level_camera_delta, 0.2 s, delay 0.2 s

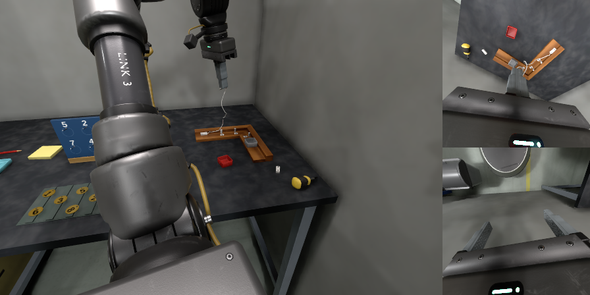R 302 133 60, 0 100 0, -35 0 94, 110. L 6 160 619, 17 98 6, -53 3 85, 0. Camera 419, 0 53 85, 100 0 0

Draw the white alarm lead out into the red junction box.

R499500500500500500500 L511521468497466498500
